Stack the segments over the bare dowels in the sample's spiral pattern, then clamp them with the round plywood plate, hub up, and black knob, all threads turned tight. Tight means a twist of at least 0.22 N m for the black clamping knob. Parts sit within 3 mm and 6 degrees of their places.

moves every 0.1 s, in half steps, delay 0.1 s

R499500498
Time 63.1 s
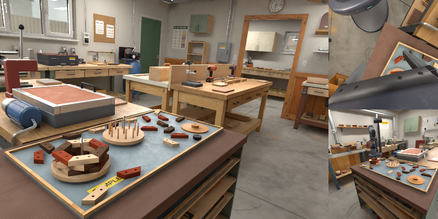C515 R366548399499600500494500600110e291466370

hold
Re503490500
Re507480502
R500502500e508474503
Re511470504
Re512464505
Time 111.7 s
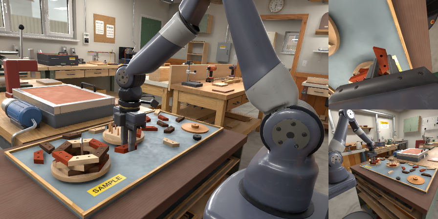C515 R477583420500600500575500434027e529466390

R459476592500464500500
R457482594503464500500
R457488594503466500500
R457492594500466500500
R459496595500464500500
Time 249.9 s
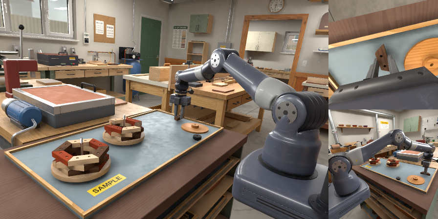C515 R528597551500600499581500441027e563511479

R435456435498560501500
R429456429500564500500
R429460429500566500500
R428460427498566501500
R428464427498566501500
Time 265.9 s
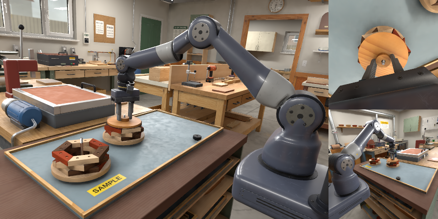C515 R465583477499600501421500439042e534492438

hold
hold
R503504500500500500510
R503504500500500500505
hold
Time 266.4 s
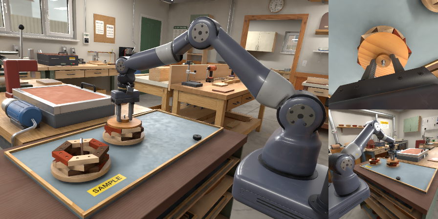C515 R465584477499600501421500439047e534492438

hold
R504492499
R506464500500498500500
R514436501500496500509
R546440507500492500500
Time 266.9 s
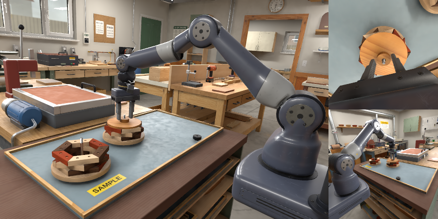C515 R468575477499600501422500437052e536489437

R582464511500488500500
R598488515500488500500
R602506516500488500500
R601518515499486498500
R601524515499486498500
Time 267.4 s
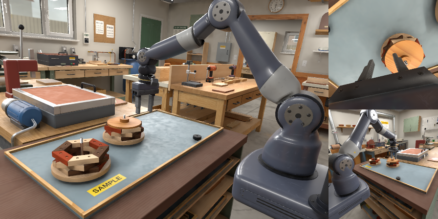C515 R494575481499600500431499428056e551474437

R601526515500486500500
R598528515502486499500
R597532513502486499500
R597534513500488500500
R594536513500488500500
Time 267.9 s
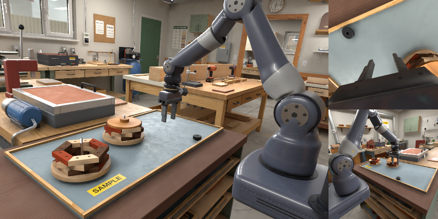C515 R521584485498600500440499420056e563468440

R594538513500486497500
R595540515500486497500
R590542514500488500500
R582542511500488500500
R569540509502490499500
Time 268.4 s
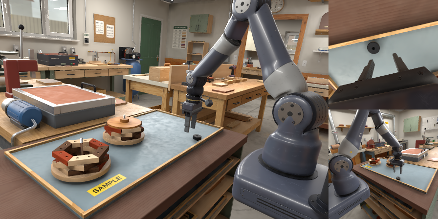C515 R542595488499600500450499414056e571468446

R542534506502494499500
R518528503500496500500
R506520500
R502512499
hold
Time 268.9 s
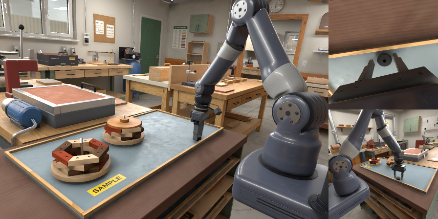C515 R548602488499600500453500412056e571471451

hold
hold
R500500500
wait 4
R499500498500500500490
R497502497500500500460
R497502497500500500460
R500500497500500500460
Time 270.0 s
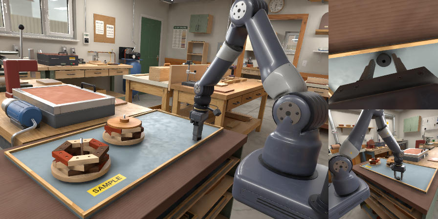C515 R547603488499600500453500412042e570471451

R502498499500500500462
R499494498500498500500
R493478498500492500500
R483462496500480500500
R464456492500464500500
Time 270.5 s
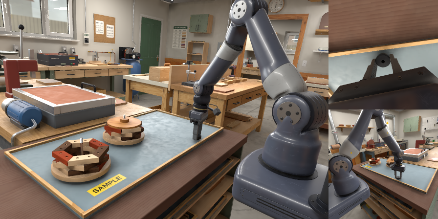C515 R546600488499600500457500410038e571469448

R445460489500450500500
R430460487500440500500
R420460485500434500500
R416462483500430500500
R416464483500430500500
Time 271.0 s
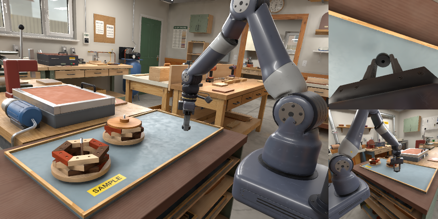C515 R528588485499600500509500400038e565468441

R416466483500430500500
R417466485500430500500
R415466485498430501500
R415468485498430501500
R415470485501430502500
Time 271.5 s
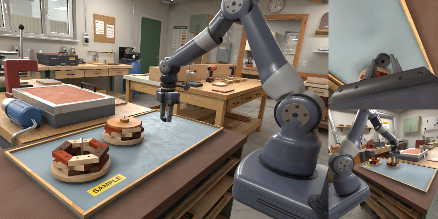C515 R502578481500600499574499432038e556471438

R416470483501432502500
R419474484500434500500
R423480485500438500500
R437490489500448500500
R455498491500462500500
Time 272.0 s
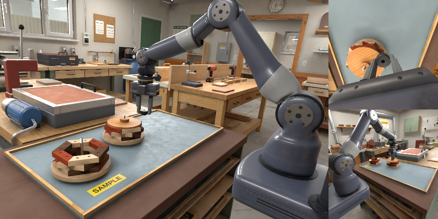C515 R482573477501600499598499481038e545479436

R479500494500480503500
R496498498
hold
hold
hold
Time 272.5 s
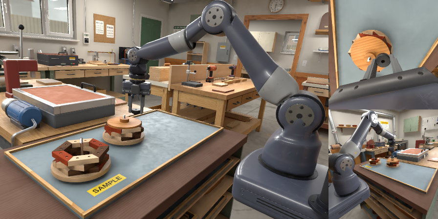C515 R477573476500600499600500494038e543480436

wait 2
R483498502
R463500501
R456502501
R457502503
R469500501
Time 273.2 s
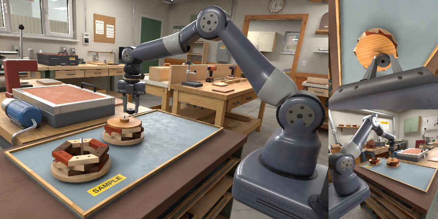C515 R468573477500600499600500494038e537487438

R482500500
R493502501
R500504500
R502504499
R503506500
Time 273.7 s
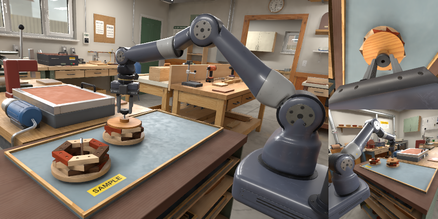C515 R465574477500600499600500494038e535490438

R503510500
R503512500
R503512500
R503508500
hold
